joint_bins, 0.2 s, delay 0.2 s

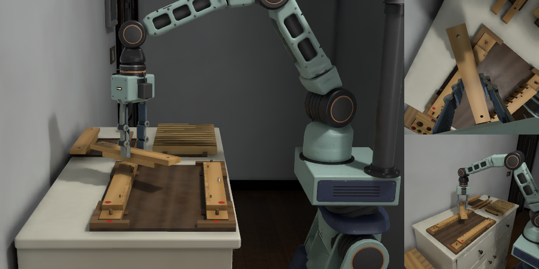R joints -22 28 -14 87 10 66 44, 548 129 91, 1 5 -100, -61 -79 -5, 44. Torso joints 409. Base. Camera 397 1505 480, -1 -97 -25, -100 1 1

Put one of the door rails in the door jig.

117 128 137 127 125 127 124 59 128 128 128 128
